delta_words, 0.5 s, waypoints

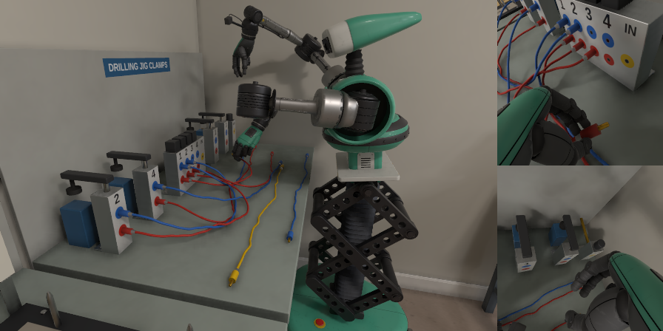R -29 63 1275, 9 96 -27, -50 27 82, 25, tips 15 27 124, 24 67 125, 6 67 125, -10 40 66, -21 39 59. L -38 382 1124, -23 93 29, 56 -12 82, 9, tips 15 -37 123, 24 -61 126, 6 -60 124, -10 -43 56, -22 -42 51. Base. Camera 1310, 0 35 94, 100 0 0

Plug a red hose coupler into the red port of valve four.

R right 0 close 1t500500500i500500500m500500500r500500500l501500499 L left 45 down 11 near 68 tipaway 5 ccw 20 tipright 1 close 9t502483494i498513496m500509496r500500500l501501501 B500500500
